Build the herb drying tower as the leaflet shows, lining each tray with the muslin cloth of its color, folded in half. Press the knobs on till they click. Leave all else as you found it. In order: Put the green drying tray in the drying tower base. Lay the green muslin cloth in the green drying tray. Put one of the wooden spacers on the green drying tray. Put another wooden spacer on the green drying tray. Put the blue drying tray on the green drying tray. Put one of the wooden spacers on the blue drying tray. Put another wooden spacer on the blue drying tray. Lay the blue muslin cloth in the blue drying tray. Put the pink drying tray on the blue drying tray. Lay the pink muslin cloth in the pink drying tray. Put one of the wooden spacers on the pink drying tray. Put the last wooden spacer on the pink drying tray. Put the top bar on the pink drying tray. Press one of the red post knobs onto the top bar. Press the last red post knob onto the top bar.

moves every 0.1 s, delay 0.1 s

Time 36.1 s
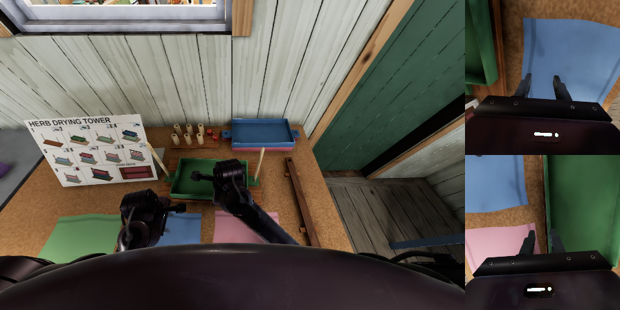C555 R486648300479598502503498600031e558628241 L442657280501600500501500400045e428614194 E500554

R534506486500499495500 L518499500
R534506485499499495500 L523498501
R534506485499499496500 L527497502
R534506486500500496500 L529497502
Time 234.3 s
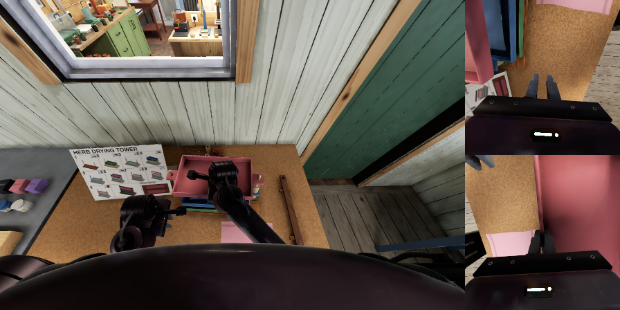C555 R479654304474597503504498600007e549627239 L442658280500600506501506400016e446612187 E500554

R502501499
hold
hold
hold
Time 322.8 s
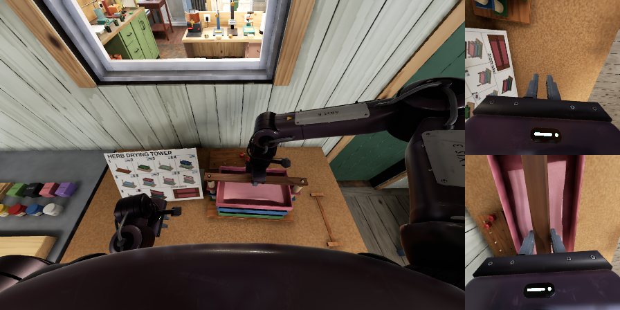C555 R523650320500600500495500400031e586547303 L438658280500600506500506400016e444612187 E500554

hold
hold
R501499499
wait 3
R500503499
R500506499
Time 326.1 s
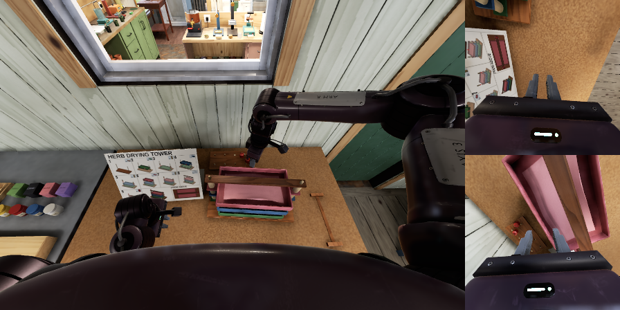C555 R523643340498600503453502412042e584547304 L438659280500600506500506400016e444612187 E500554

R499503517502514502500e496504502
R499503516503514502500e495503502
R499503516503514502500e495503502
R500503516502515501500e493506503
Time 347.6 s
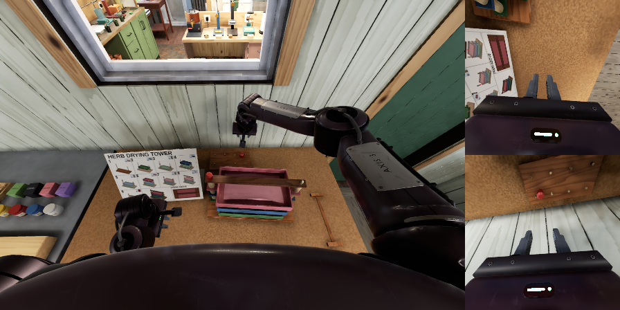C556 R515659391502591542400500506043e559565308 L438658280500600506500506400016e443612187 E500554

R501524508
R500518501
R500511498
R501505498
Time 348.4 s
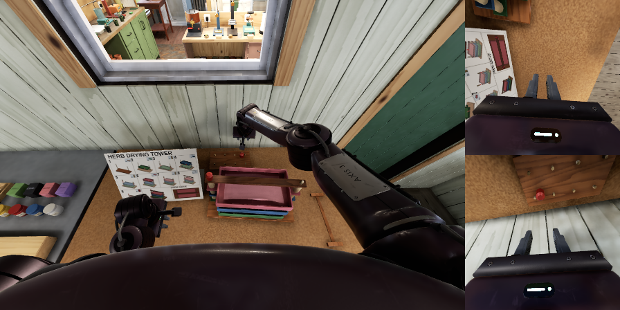C556 R515669395502591542400500506043e545575305 L438658280500600506500506400016e444612187 E500554

hold
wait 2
R501499497
hold
hold
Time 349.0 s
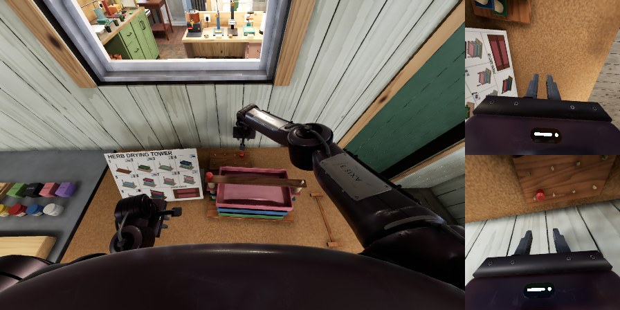C556 R515669394502591542400500506043e546575305 L438658280500600506500506400016e444612187 E500554

hold
R501500497 L501501499
R501505497e498505500 L501505499e499508503
R501511497e498512500 L500511499e499516503
R501517498e498519500 L500517499e499521503
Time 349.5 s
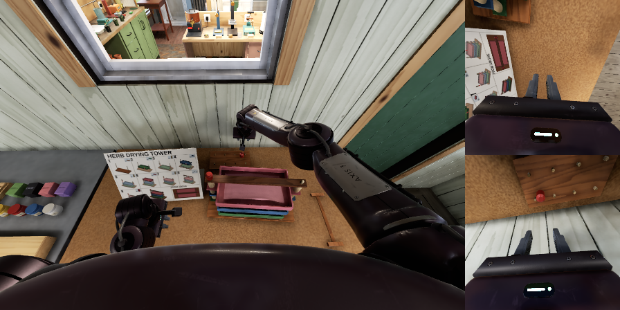C555 R515670394502591542400500506043e546574305 L438659280500600506500506400016e444611187 E500554

R501521499e495524498 L500522499e500523503
R500526499e491527497 L501527499e501523502
R501525498e493526497 L501526499e501523502
R501521498e497523499 L501522498e500523503
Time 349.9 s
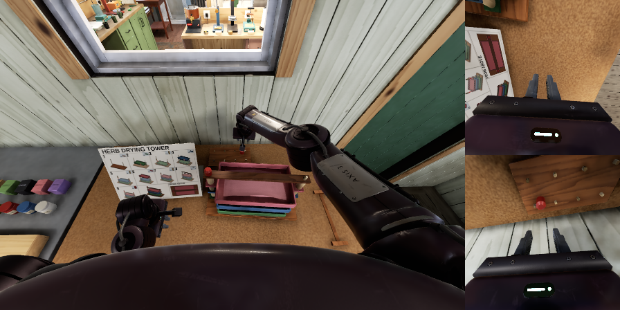C556 R515671394502591542400500506043e545574304 L438660280500600506500506400016e444611187 E500554

R501518498e499521500 L501519499e499523503
R501519498e497523499 L501520499e499523503
R501520498e497523499 L500520499e499523503
R501521498e497523499 L500521499e500523503
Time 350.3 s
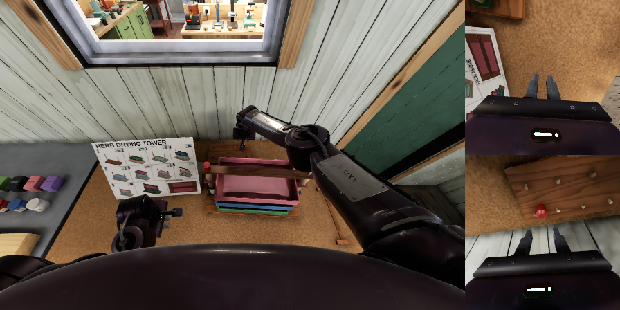C555 R515671394502591542400499506043e545575304 L438660280500600506500506400016e444611187 E500554

R501520498e497523499 L500521499e500523503
R501519498e498522499 L501520499e499522503
R501518498e498521499 L501519499e499522502
R501518498e498520500 L501519499e499522503
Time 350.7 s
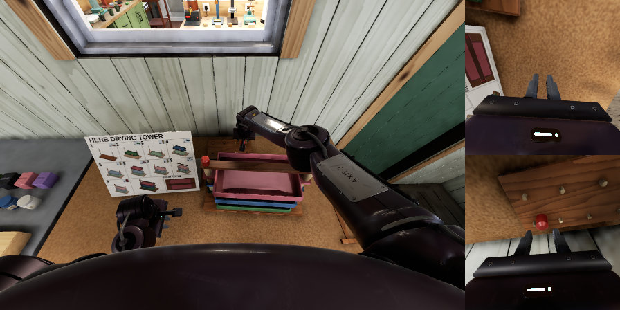C556 R515671394502591542400500506043e545575304 L438660280500600506500506400016e444611187 E500554

R501516498e500519501 L500517499e498522503
R501511498e504515502 L500512499e497522503
R501505498e502509501 L501506499e498513503
hold
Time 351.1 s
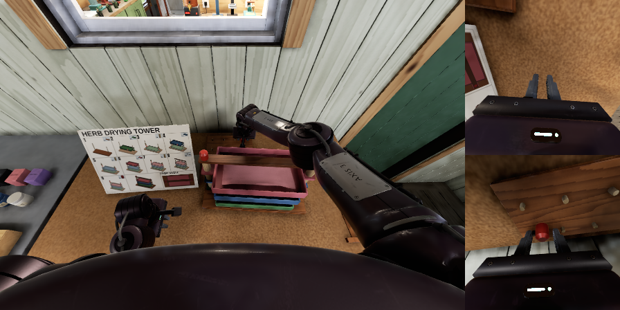C556 R515669394502591542400500506043e546574305 L438658280500600506500506400016e444611187 E500554

hold
hold
hold
R500500498500500500460
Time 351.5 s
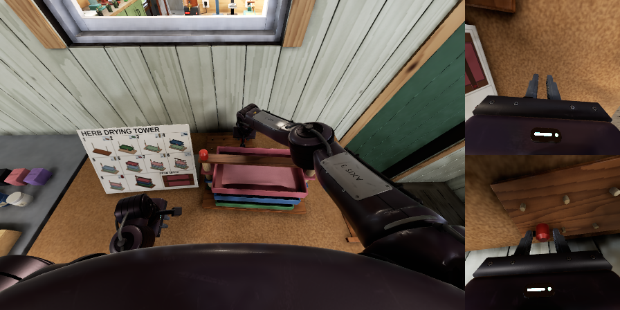C555 R515669394502591542400500506043e547575305 L438658280500600506500506400016e444612187 E500554

R501500498500500500460
R501499498500500500460
hold
hold
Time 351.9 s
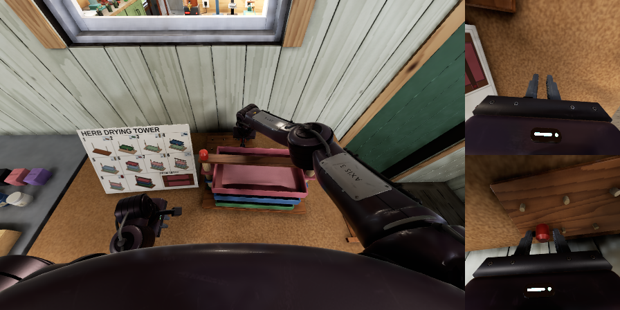C556 R515669394502591542400500506036e546575305 L438658280500600506500506400016e444612187 E500554

R501499498501500500472
hold
R501499498500500500500
hold
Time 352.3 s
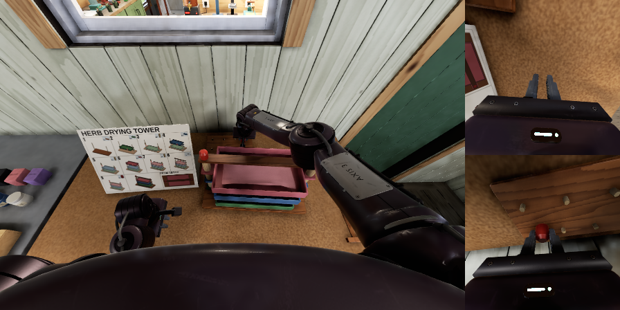C556 R515669394502590543400500506027e547575305 L438658280500600506500506400016e444612187 E500554

hold
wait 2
R501498498 L500499499
R501495498e497497499 L500496499e499498502
R501489499e496491499 L501490499e499492502
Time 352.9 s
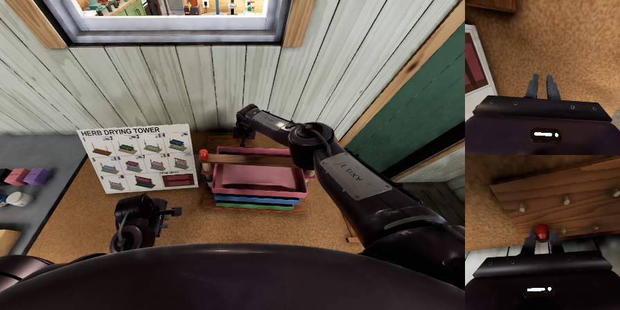C556 R515669394502591542400500506027e547575305 L438658280500600506500506400016e444612187 E500554

R501483499e496485499 L501483499e500486502
R501478498e499481500 L500478498e499483503
R501474497e502478501 L500475499e498483503
R501475498e501479500 L501477499e498483503
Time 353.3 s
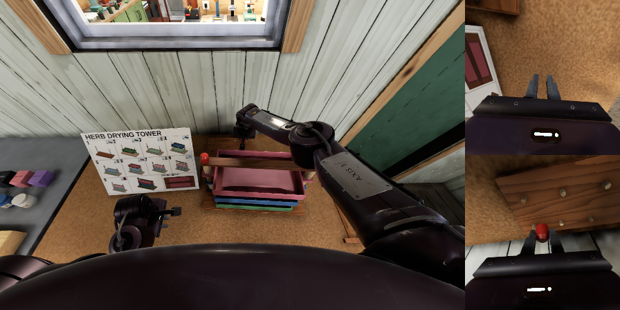C556 R515669394502591542400500506027e547574305 L438657280500600506500506400016e444612187 E500554

R501478498e498481500 L501479499e498483503
R501482498e496483499 L501482499e499483503
R501481498e497483499 L500481499e500483503
R501481498e497483499 L500481499e500482502
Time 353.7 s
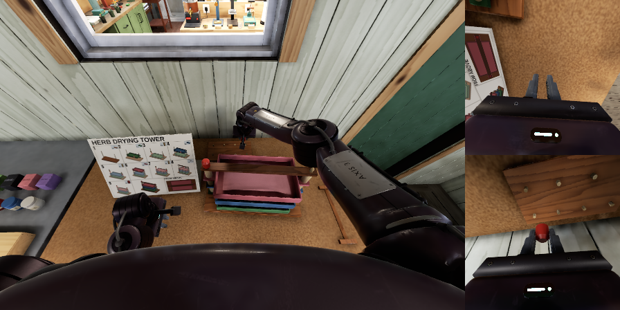C556 R515667394502591542400500506027e548572306 L438656280500600506500506400016e443611187 E500554

R502480498e497483499 L501481499e500482502
R501480498e497482499 L501481498e500482502
R501480498e497482499 L501481498e499483503
R501480498e497483499 L501481499e499483503
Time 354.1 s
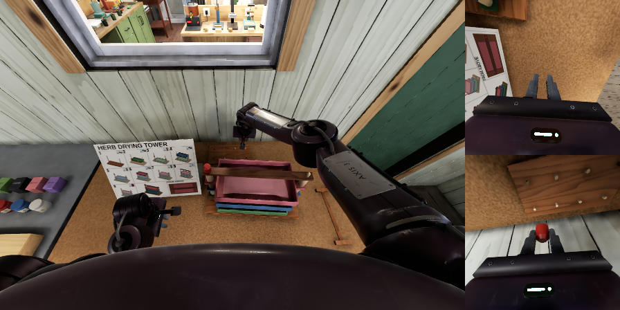C556 R515668394502591542400500506027e548573306 L438657280500600506500506400016e443612187 E500554

R501480498e496483499 L500481499e499483503
R501480498e496482499 L500481499e500483503
R501480498e496482499 L501481499e500483503
R501482498e495484498 L501483499e500482503
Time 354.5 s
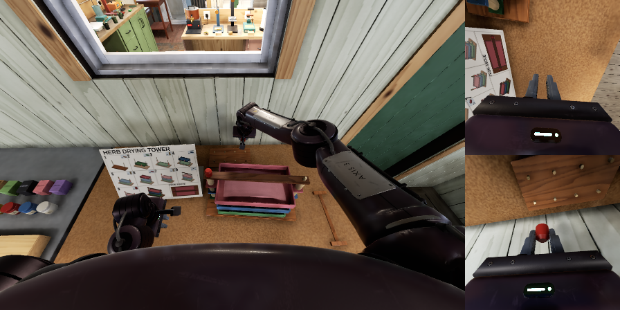C556 R515668394502591542400500506027e548572306 L438657280500600506500506400016e443611187 E500554

R501487498e492489497 L501488499e501483502
Re493495497 L501494499e501492502
L500498499
hold
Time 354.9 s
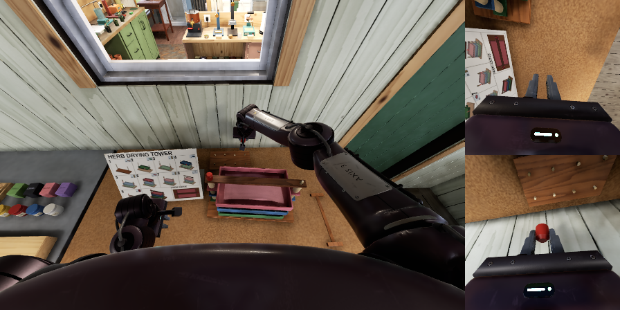C555 R515670394502591542400500506027e546575305 L438659280500600506500506400016e444612187 E500554

hold
hold
R502493496
R502487495
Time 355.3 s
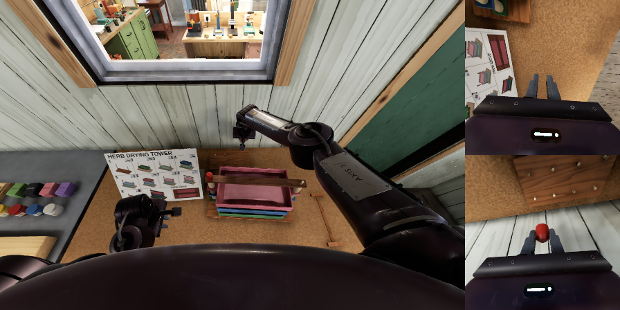C556 R515670394502591542400500506027e547574305 L438658280500600506500506400016e444612187 E500554

R502480493
R502474490
R503466489
R503461487
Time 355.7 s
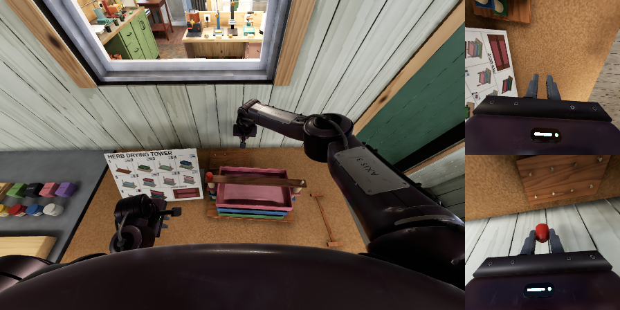C556 R515663392502590543400500506027e556569307 L438658280500600506500506400016e444612187 E500554

R505462485e522475502
R508466483
R514476477499498500500
R520486472499497500500
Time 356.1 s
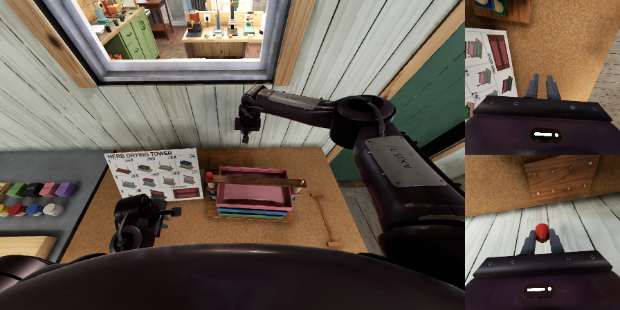C556 R517646386502590543400500506027e568558308 L438658280500600506500506400016e444612187 E500554

R524493469500497500500
R526496467500496500500
R526496466500496500500
R526496466500497500500e536493483
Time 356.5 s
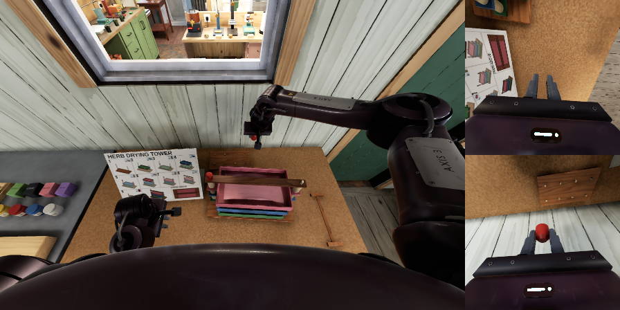C556 R527641373500590543400500500027e586555303 L438658280500600506500506400016e444612187 E500554

R526497467499497500500
R525497467499496500500
R525496467500496500500
R526496467500497500500
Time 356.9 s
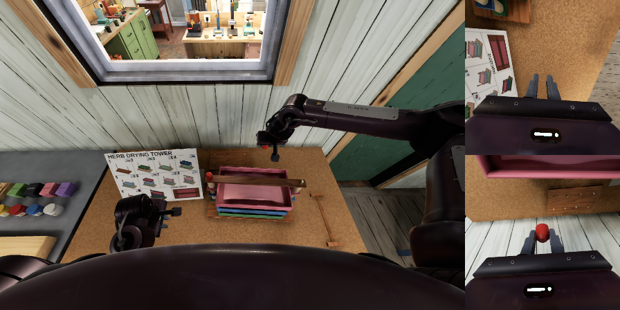C555 R539640358497591542400500495027e602553294 L438659280500600506500506400016e444612187 E500554

R526496467500497500500
R525496467500496500500e529497469
R525496467500496500500e527497465
R525496467500496500500e526499461
